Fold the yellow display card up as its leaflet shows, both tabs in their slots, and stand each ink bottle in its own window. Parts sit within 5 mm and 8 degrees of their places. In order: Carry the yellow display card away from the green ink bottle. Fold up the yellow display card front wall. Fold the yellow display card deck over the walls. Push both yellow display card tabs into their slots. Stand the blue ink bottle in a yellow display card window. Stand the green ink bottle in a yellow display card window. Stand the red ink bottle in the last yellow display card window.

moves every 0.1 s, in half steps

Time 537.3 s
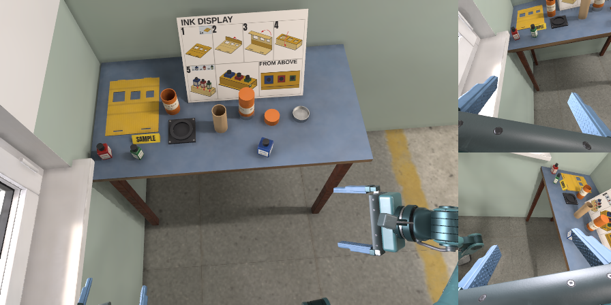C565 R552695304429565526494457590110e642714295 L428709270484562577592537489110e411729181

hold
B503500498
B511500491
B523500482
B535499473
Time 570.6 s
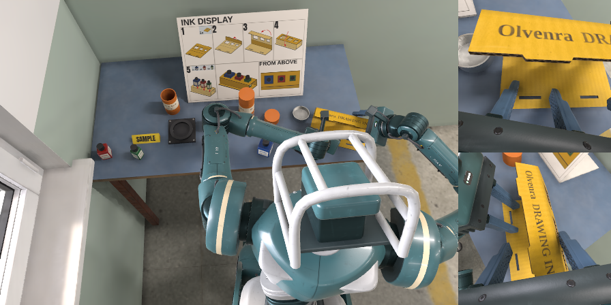C565 R589755393453576545529465589073e664739320 L569771396532575557588499452048e481727386

R492518475
R496512486
R498508496498500501500
hold
hold
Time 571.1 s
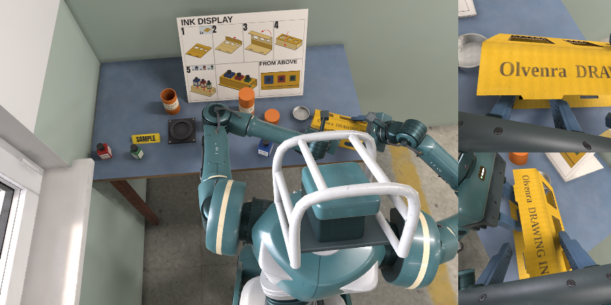C565 R588756390453576545529465589073e665740317 L569771396532575557588499452048e481727386

R502506504502500499500 L496518502
R502508504504500498500 L496500500
R501508502 L490486482
R499506498496500502500 L486470462
R498508494493500503500 L485458448
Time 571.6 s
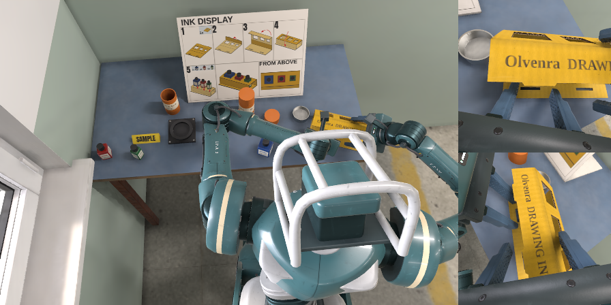C565 R588757390453575546529464589073e665740316 L567767391530578556588500453048e481725387

R497510493488500503500 L485450448
R496512491486500504500 L486442460
R496512491486500504500 L490440482502500499500e506460504
R496514491484498504500e498498505 L498444512e497462503
R497514493484498504500 L505456539
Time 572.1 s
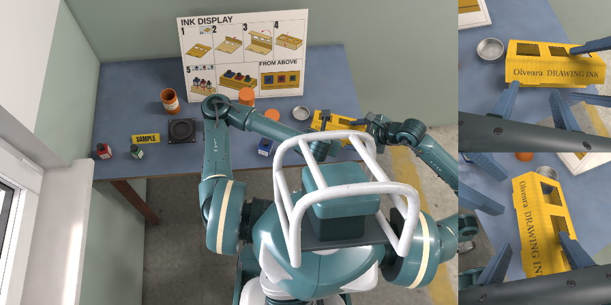C565 R587759388450578537529475592073e665740317 L565752386530577556588500453048e482717388

R497514493484500504500 L513480557
R497516493486500504500 L517508560
R498512496490500502500 L515526550
R499508498 L510532535502500499500
L506530519
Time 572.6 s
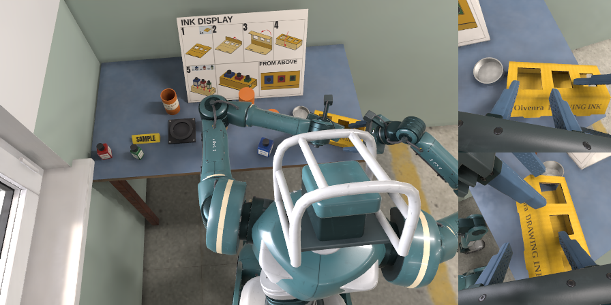C565 R587760387449580532530482594073e664740318 L568755399530577557588500453048e480718387

L501526508
L501520502
R500502500498500501511 L500514500
R500492500493500503500 L500510500
R501482502488500503522
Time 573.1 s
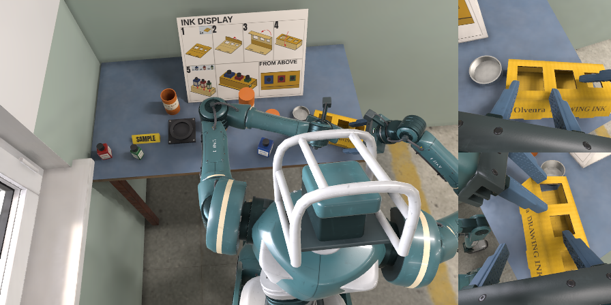C565 R587760386448580529530486594088e664740318 L568758399531576557588500453048e479721387

R503480512486500504500
R507484521486500504518
R508490529484500504500
R509498533484500504500
R505502522491500504500
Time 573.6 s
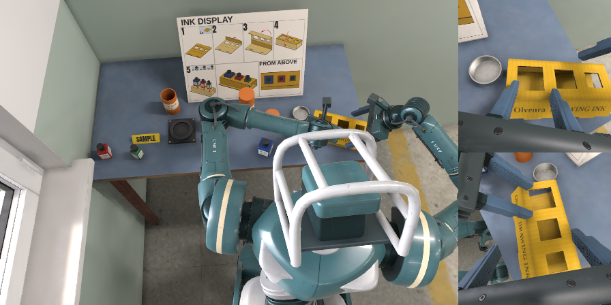C565 R589757393444581518531499595110e661739326 L568759399531576557588499453048e479721387

R501500508496500502500
hold
hold
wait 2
R502500499
R501500497
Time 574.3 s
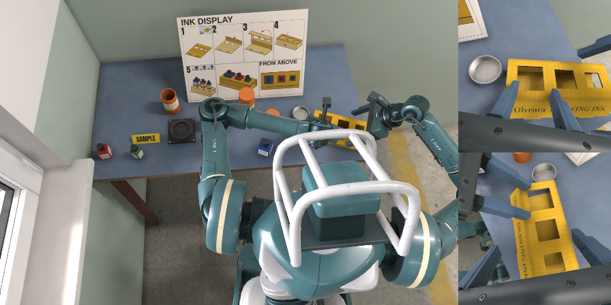C565 R589756393444581518531500595110e660739327 L568759399531576557588499453048e479721387

hold
hold
hold
R495520513
R488542522500502500500
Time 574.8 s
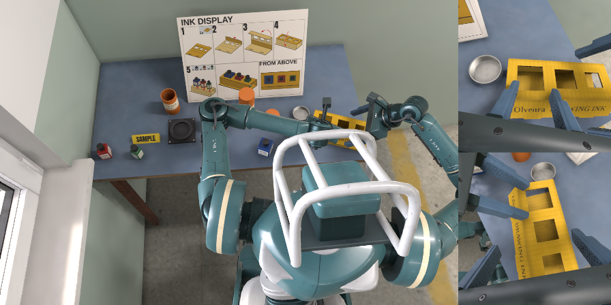C565 R588759394444581518531500595110e660739327 L568759399531576557588500453048e479721387

R490554517
R496552506
R501540502
R501530502500500500488
R502516506
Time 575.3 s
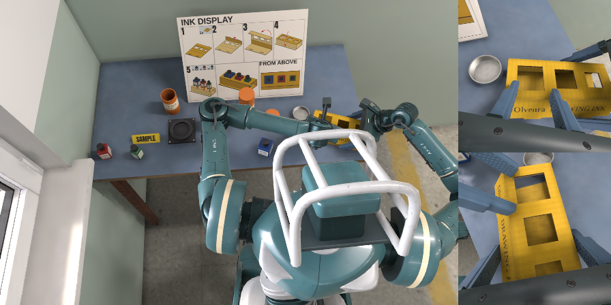C565 R587770396444581518531500595101e658744326 L568759399531576557588500453048e479721387

R503508507
hold
R501500502
hold
R501500502500500500494
hold
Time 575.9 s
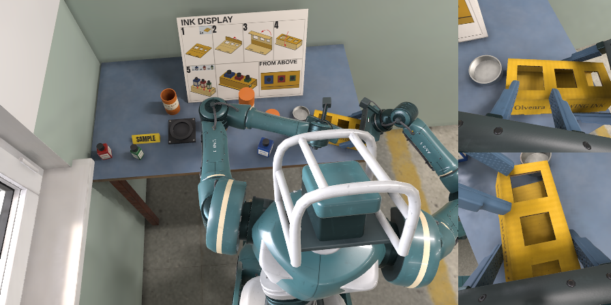C565 R588770397444581518531500595093e658744326 L568759399531576557588500453048e479721387

hold
hold
L500506500
L500512500
L500518500
L501518502
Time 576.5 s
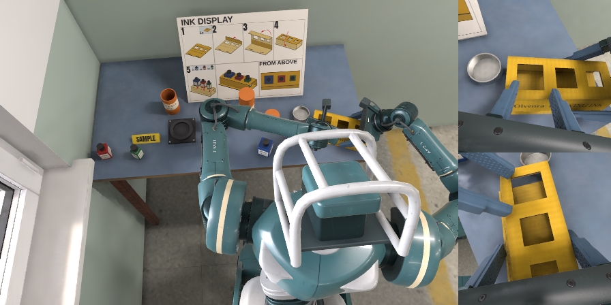C565 R588770397444581518531500595092e658744326 L568761399530576557588500453048e480722387

R497500499500500500493 L499512498
R498500494 L499508492
R497500493500500500486 L496506484
R499500492 L495506483
R498500496500500500490 L496508486
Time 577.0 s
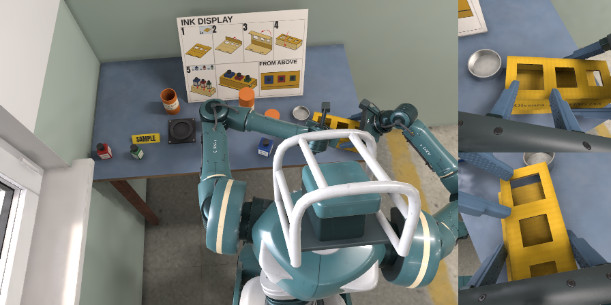C565 R587770396445581518531500595089e658744326 L567761397530576558588500453048e480722387

R500502500500500500490
R502502504500500500490 L499516498
L499520498
R501502502500500500494 L502522504
L501524502
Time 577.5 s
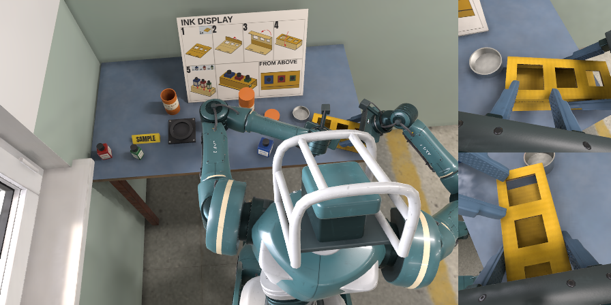C565 R587770396444581518531500595077e658744326 L567760395530575558588501453048e480722387

L502524504
hold
hold
R498502496500500500514 L502506504
R496502491500500500515 L501492502
R496502491 L501488502
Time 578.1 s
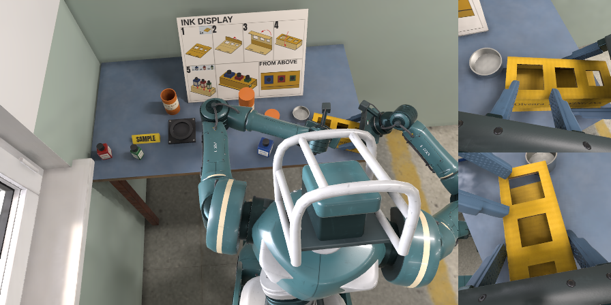C565 R587771394444581518531500595092e659745325 L567759396530576557588500453048e480722387

R497498493 L500492500
L501506502
R500500500 L501514502
L501516502
R500500500500500500493 L500514500
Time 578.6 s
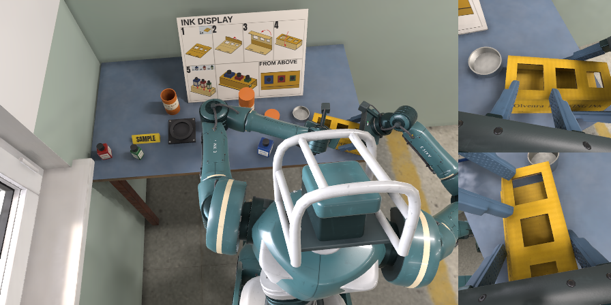C565 R587770394444581518531500595092e659744324 L567761396530576557588500453048e480723387

R498500496 L500510494e498500501
R498500494500500500487 L497508488e498498501
R497502493 L496510484
R497502493500500500493 L497512488
R498502494 L497514488
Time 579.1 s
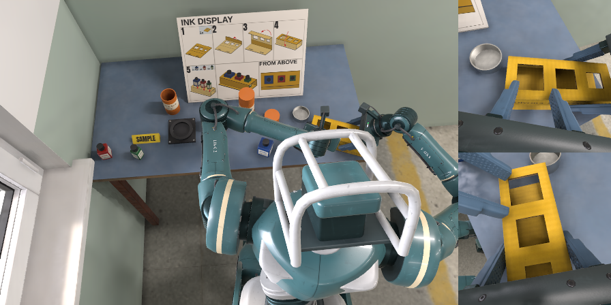C565 R586770393445581519532499595080e659744324 L566760393531576558588500453048e480722387

L498516494
R499502503 L499520498
R499502503498500501493 L499522498
L499524498
hold
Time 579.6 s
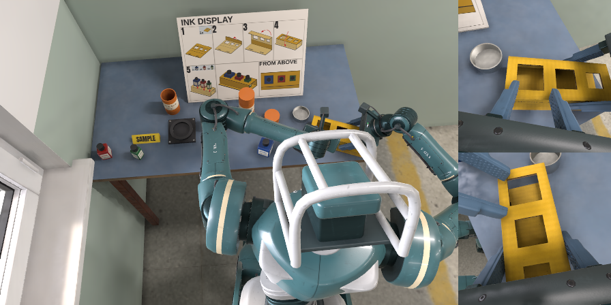C565 R586770393445581519532500595077e659744324 L566760393531575559588500453048e480722387

hold
R498502494500500500514 L498508496
R495502489500500500511 L498494496
L499490498
R498498496
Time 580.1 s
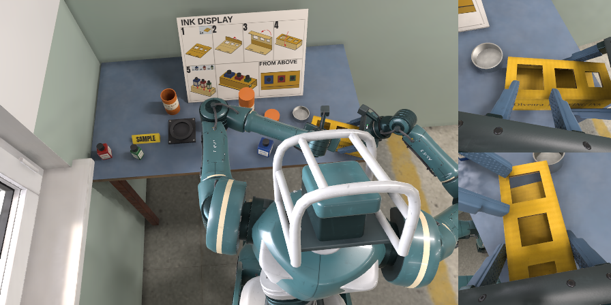C565 R586770391445581519532499595088e660745323 L566759392530576557588500453048e480721387

L502504499
L502512499
L500516500
R500500500500500500495 L500516500
R499500498 L498510496
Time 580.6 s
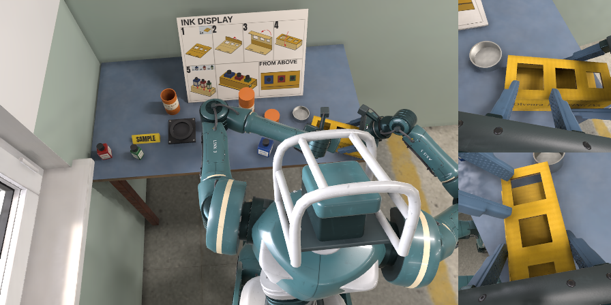C565 R586770391445581519532499595086e660744323 L566761392531576557588500453048e480722387

R498500496498498501492 L497510493
R498500494 L496510491
R498502494500498500493 L496512491
R498502496500500500500 L499514492
R500502500 L498516496
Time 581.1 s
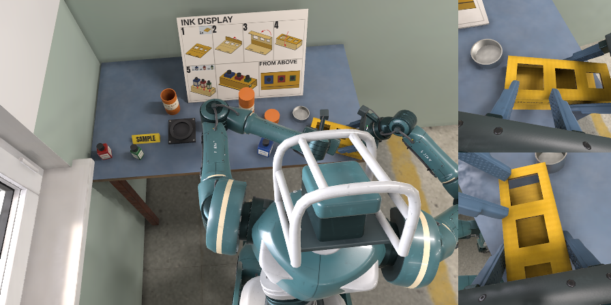C565 R585770390445581519532500595079e660744322 L565760391531576558588500453048e480723387

R501502502 L499520498
R501502502500500500493 L499522498
hold
L499524498
hold
hold
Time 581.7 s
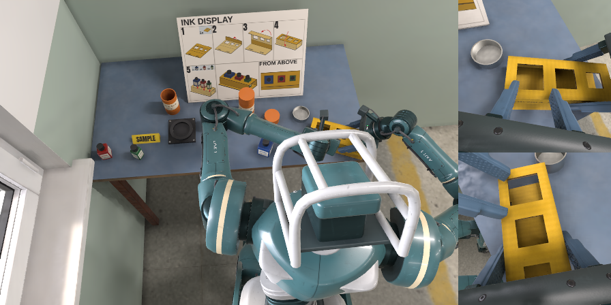C565 R585770390445581519532500595078e660744323 L565760390531575559588500453048e480723387

R498502494500500500513 L498506496
R495502489500500500516 L498492496
R497500488 L499490498
R499498492
R498498496 L500506500
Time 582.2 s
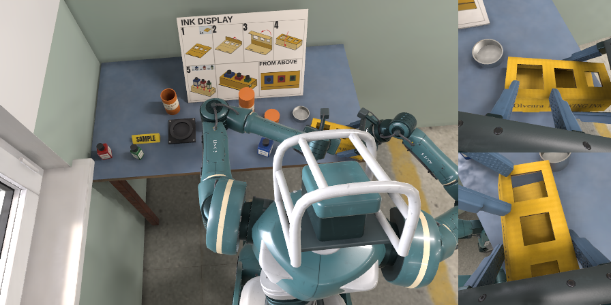C565 R585770388445581519532500595094e661744321 L565759390530576557588500453048e480722387

L501512502
R500500500 L500516500
R500502500500498500492 L500514500
R498502496 L498510494
R497500493500500500485 L496506486
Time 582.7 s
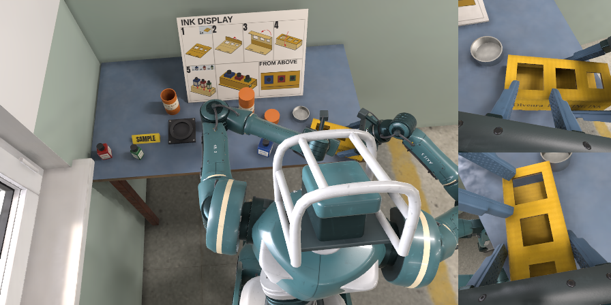C565 R585770388445581519531499595087e661744321 L565761389531576557588500453048e480723387

R496500491 L495508483
R496502491500500500492 L496512484e504498500
L498514490e504498500
R498502501 L500516494e502506499
L501520497
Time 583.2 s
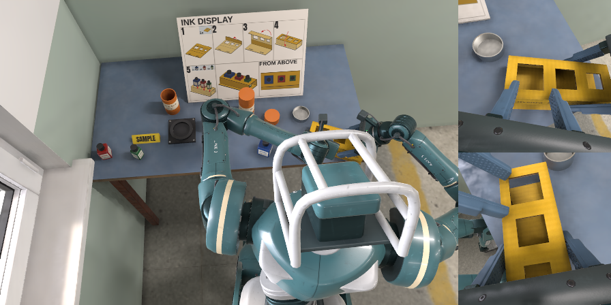C565 R584770386445581519532500595079e661745321 L564760387531575558588500453048e480722387

R499500503501500502493 L501522497
R499500503499500503504
L501524497
R499500503498500501504
hold
hold
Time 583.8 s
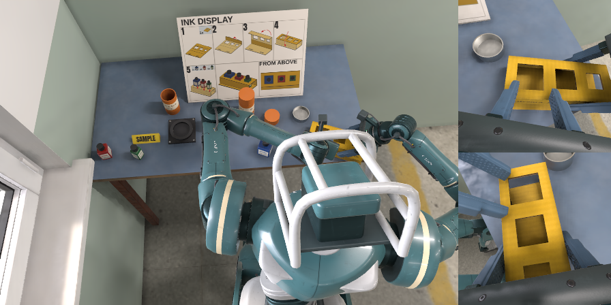C565 R584770386445581519532499595077e661744321 L564760387531575559588500453048e480723387

hold
hold
hold
R496500495498500501514 L501508497
R496500491498500501512 L500492496
R498502490 L500490496
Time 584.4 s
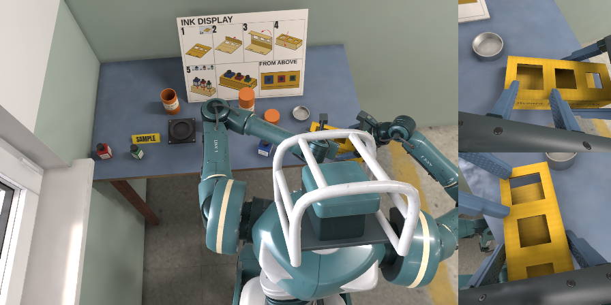C565 R584770385445581518532500595089e661745320 L564759386530576557588500453048e481722387

hold
L501506502
L501512502
L498516501
R499500498500500500494 L498514501
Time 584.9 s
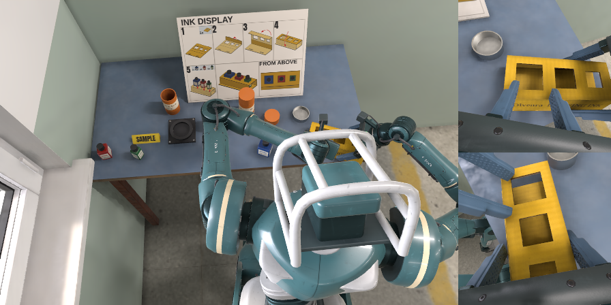C565 R584770385445581518532500595090e661744320 L564761386530576557588500453048e481723387

R498500496 L498510496
R498500494500498500490 L496508491
R498500494 L495510489
R498500494500498500492 L497512488
hold
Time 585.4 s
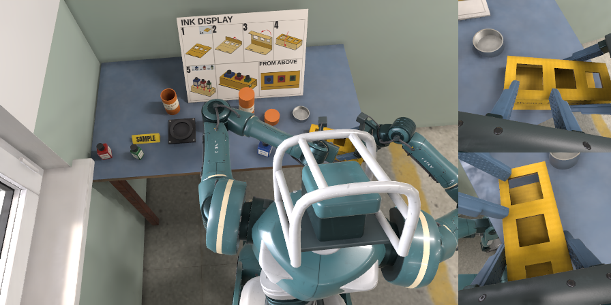C565 R583770384445581518531500595080e662744319 L564760384531576558588500453048e481723387

L498516496
R499500503 L499518498
R499500503501500502492 L499522498
hold
L499524498
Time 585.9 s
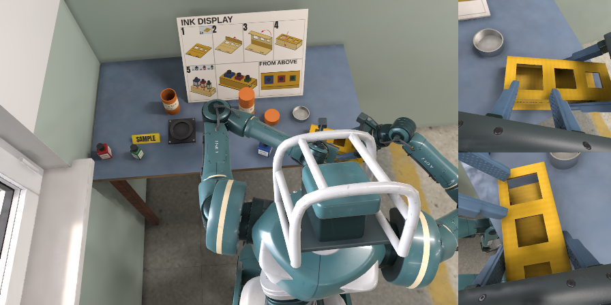C565 R583770384444581518531500595078e662744319 L564760384531575559588500453048e481723387

hold
hold
R498500501500500500490
hold
R497500499502500499490
R497500499502500499490
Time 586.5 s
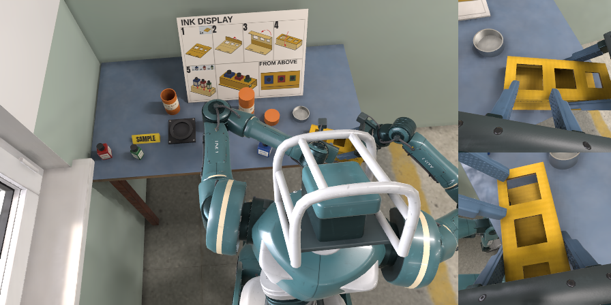C565 R583770384444581518532500595075e662744319 L564760384531575559588500453048e481723387

R497500499500500500490
hold
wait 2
L500518500
L500512500
hold
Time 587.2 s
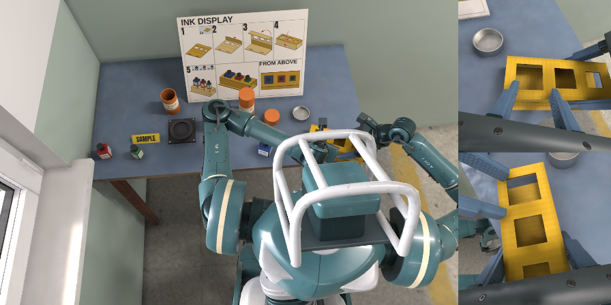C565 R583770384445581519532499595074e662744319 L564761384531576558588501453048e481723387

R497500499
hold
hold
R497500499498498501509 L500514500
L500518500
L500520500
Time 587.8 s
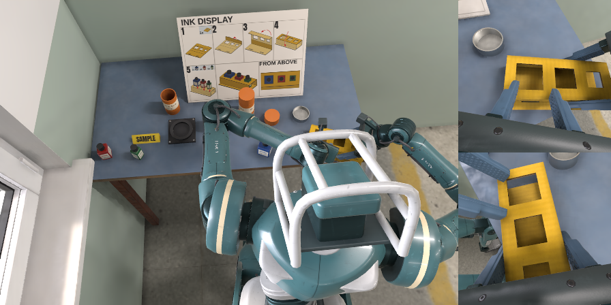C565 R583770384445581519532499595075e662744319 L564761384531576558588500453048e481723387

L500522500
hold
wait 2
L500508500
R497500499498500501504 L500494500
L499480498
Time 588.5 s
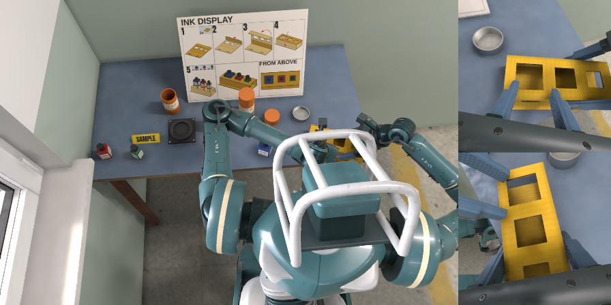C565 R583770384445581519532499595075e662745319 L563761384530576557588501453048e481723387

R501500502 L498464496
R504500514 L497454493e503470503
R506500526 L497452493e505468502
R508502534 L498460494e507476501
R507502536e489502520 L500470494e505482502
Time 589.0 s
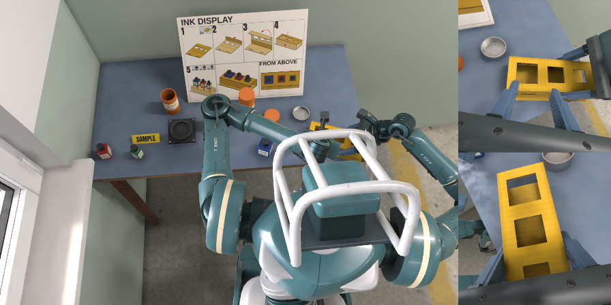C565 R584770388445581518531500595074e660745322 L563750382530577557588500453048e482717388

R506500534 L499484498
R505500528500500500500
R504502516 L500504500
R502500506
hold
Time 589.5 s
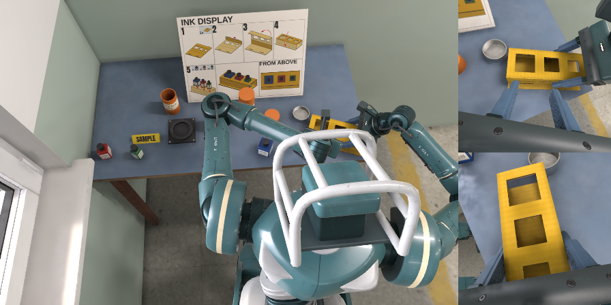C565 R585770394444581518531500595074e658745325 L563748382530577557588500453048e482716388

hold
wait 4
R500500500500500500516
hold
hold
hold
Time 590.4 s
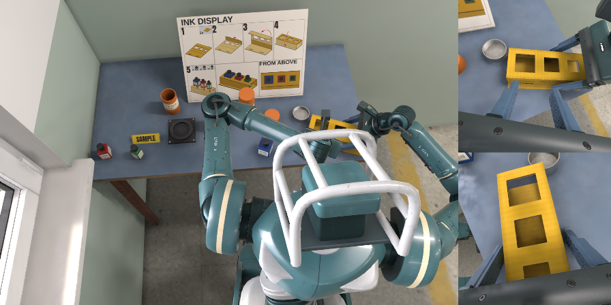C565 R585770394445581518531500595090e658745325 L563748382530577557588500453048e482716388

hold
hold
R500486500 L494498500500504500503
R500460500 L479492502502514499500
R500430500 L463490505504524498500
R503404501 L448494506503532497500
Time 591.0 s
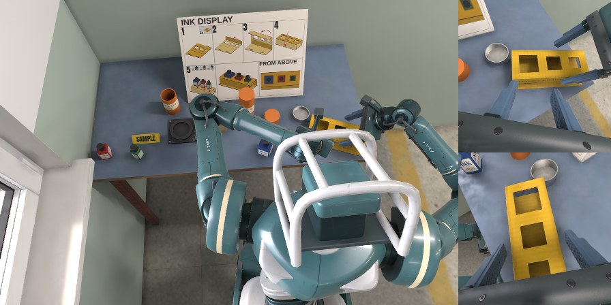C565 R585760394444581519532500595090e659742327 L558746382538575554582500443051e474715387

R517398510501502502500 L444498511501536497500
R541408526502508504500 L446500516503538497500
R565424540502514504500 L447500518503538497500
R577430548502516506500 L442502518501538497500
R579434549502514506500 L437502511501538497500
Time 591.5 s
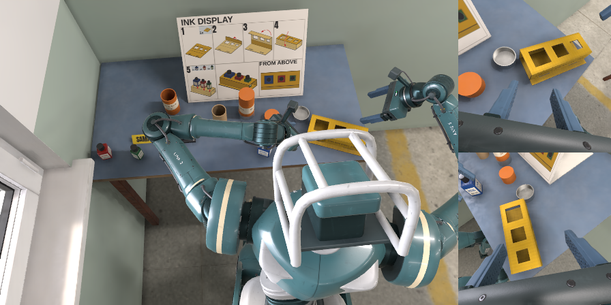C565 R600737403443578525541500591090e660732331 L542746386556573538558499418051e441718374

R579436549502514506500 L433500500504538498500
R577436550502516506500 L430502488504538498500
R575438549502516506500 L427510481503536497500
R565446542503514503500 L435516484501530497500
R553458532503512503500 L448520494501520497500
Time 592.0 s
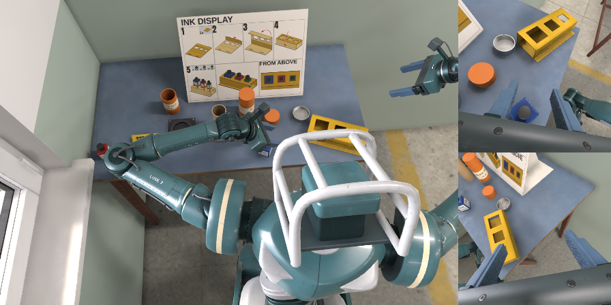C565 R619721414444575534552500585090e660723334 L525748383567571522531500405051e418717349

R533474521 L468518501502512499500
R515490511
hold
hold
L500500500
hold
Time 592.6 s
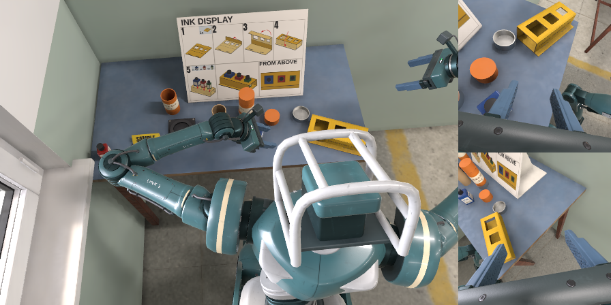C565 R622719416444574536553500585090e660721335 L522750383568570520528500404051e416716344

L498498501500498500500
L490494513498492501500
L482492525500484500500
L476492532500474500500
L475496532500466500500
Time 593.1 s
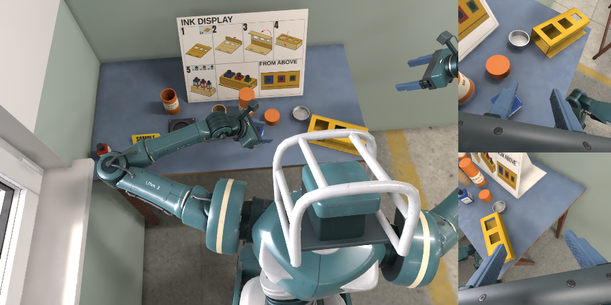C565 R622719416444574536554500584090e660721335 L518749388564571529542500409051e415716342

L475500534500464500500
L477504533500468500500
L476506530500476500500
L479508526500484500500
L487508516
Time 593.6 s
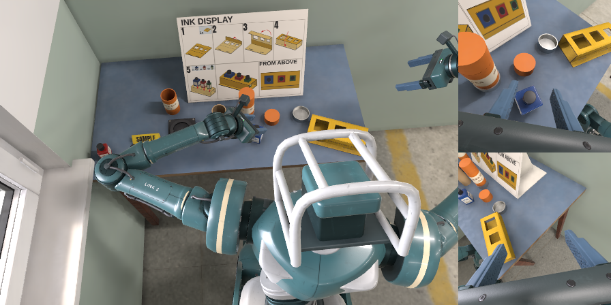C565 R622719416444574536554500584090e660721335 L512750396557571543561499421051e414715341

hold
hold
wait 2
L500510500500500500493
L502522499500500500487
L502526499
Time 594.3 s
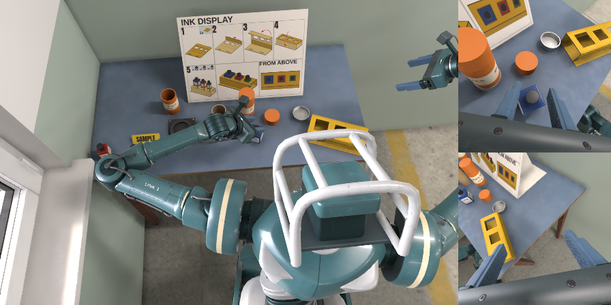C565 R622719416444574536554500584090e660721335 L512752396556571543561500421038e414716340

L502522499
L500514500
hold
hold
L500500500500500500472
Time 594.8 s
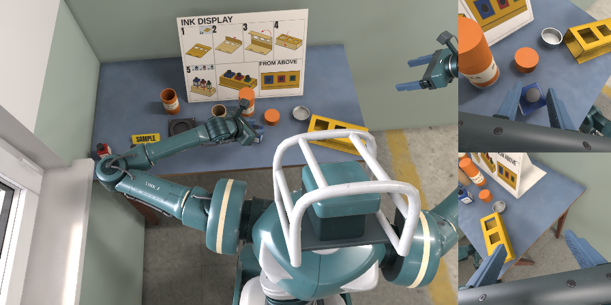C565 R622719416444574536553500584090e660721335 L512756396556571543561500420038e414717341

hold
hold
hold
hold
hold
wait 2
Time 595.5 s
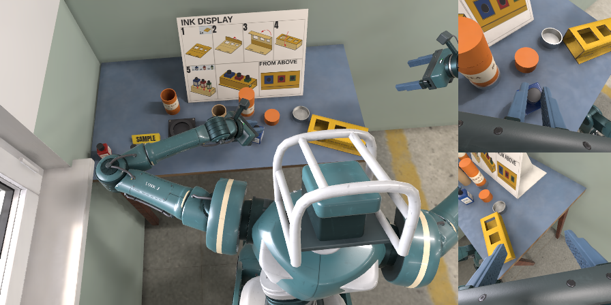C565 R622719416444574536553500584090e660721335 L512756396556571543561500420021e414717341

L500472500
L503444501
L527428502e515486537
L554432504e538488571
L584454508
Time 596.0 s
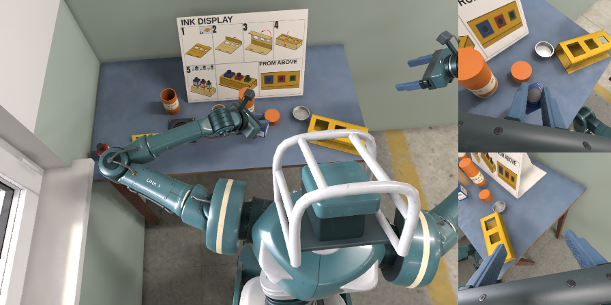C565 R622719416444575536554500584090e660721335 L518743396556571542561499420021e417714348

L602480509
L610496510
L610498510
L610498508e606500583
L609500506e603494570
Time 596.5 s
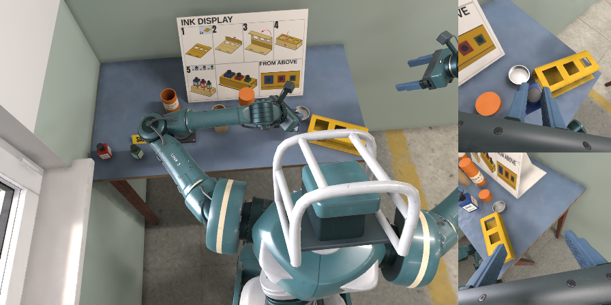C565 R622719416444575536554500584090e660721335 L546740399556571542560499420021e442716374

L598502507502502499500e596502553
L586504507e583504539
L563508506
L545510503
L524508501
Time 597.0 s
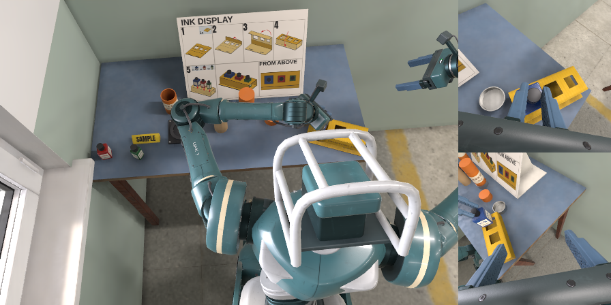C565 R622719416444575536554500584090e660721335 L566742401557571542560500420021e462716384

L509502501
hold
hold
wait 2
L500504500
L500510500
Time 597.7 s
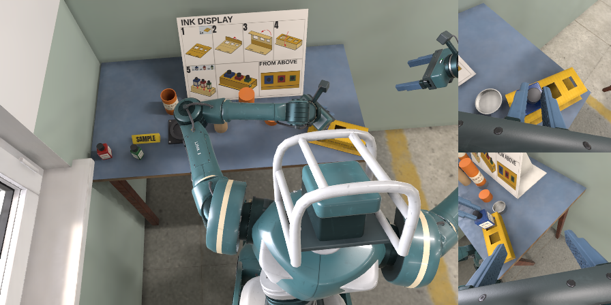C565 R622719416444574536554500584090e660721335 L567743401557571542560500420021e463717384

L500512500
L498512501
L498510501500498500500
L500512500
L499512498
